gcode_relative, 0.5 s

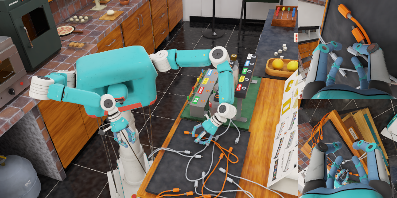R 465 -24 161, 39 23 -89, -84 48 -25, 36, tips 0 -25 123, 24 0 123, 0 24 123, -24 0 123. L 435 329 40, -9 -67 -74, -74 54 -40, 36, tips 0 25 123, 25 0 123, 0 -24 123, -23 0 123. Base. Camera 1486 -56 1138, -80 12 -59, 23 97 -11

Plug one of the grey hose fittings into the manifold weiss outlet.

T1 G91 G1 X0.0 Y0.0 Z0.0 A0.0 B0.0 C0.0 S36.5
T2 G91 G1 X-0.4 Y-0.1 Z-5.0 A0.0 B0.0 C0.0 S30.4
T2 M100 (thumb) 0.0 -4.6 -0.3
T2 M100 (index) -4.1 0.0 0.0
T2 M100 (middle) 0.0 5.1 0.1
T2 M100 (ring) 3.9 0.0 1.1
